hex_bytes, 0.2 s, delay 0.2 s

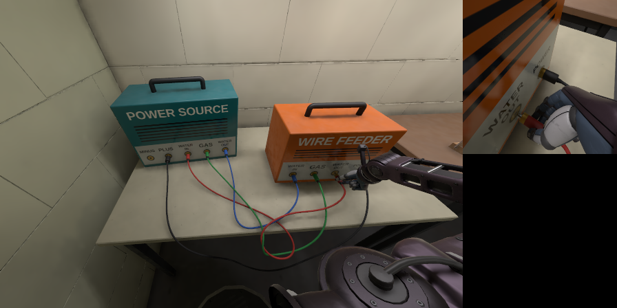R 437 502 382, -47 79 38, 88 47 10, 10, tips 13 28 104, 19 51 105, 6 50 105, -9 35 48, -18 34 43. Base. Head -24 43. Camera 1363, 0 68 73, 100 0 0

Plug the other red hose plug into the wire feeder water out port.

8037FF7E7800800800FFF8008008008008008007FD80D8098008008007FC80D802800800800800800
